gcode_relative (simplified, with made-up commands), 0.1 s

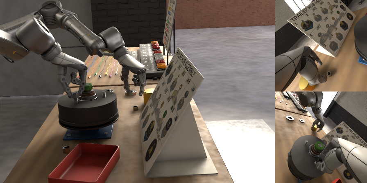R 563 -45 156, 0 0 -100, 87 50 0, 5, tips 16 37 134, 17 66 135, 7 48 68, -11 47 60. L 749 187 79, 0 -1 -100, -87 49 0, 23, tips 14 -24 135, 16 -79 136, 7 -47 82, -11 -43 72. Base. Camera 789 -1104 487, -2 95 -30, 100 1 -4

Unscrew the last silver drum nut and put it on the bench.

T1 G91 G1 X0.0 Y0.0 Z0.0 A0.0 B0.0 C0.0 S0.0
T2 G91 G1 X0.0 Y0.0 Z0.0 A0.0 B0.0 C0.0 S103.7
T2 M100 (thumb) -2.6 21.3 -11.1
T2 M100 (index) 3.0 -13.8 -7.5
T2 M100 (middle) -1.2 -41.3 8.2
T2 M100 (ring) -1.0 -35.9 24.0
